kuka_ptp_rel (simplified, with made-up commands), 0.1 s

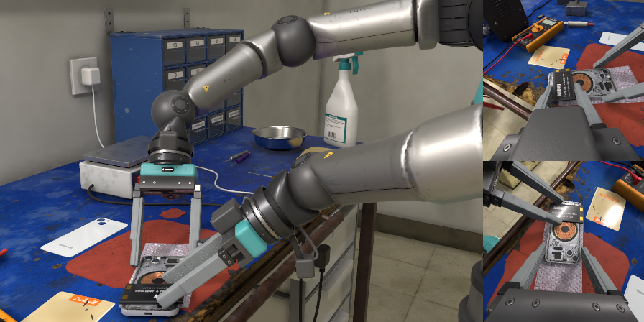R joints 79 35 -104 63 -55 47 -63, 536 -103 19, 16 55 -82, 96 -28 0, 70. L joints 75 23 -108 94 15 -55 92, 539 -13 26, 75 -20 -62, -26 -97 0, 43. Torso joints 179. Camera 612 569 367, -26 -92 -29, -96 27 1

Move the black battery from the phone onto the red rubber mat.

R: GRIP(60.3)
L: PTP_REL {A1 0.42, A2 0.27, A3 0.20, A4 0.64, A5 0.49, A6 -0.35, A7 -0.31}
L: GRIP(35.5)
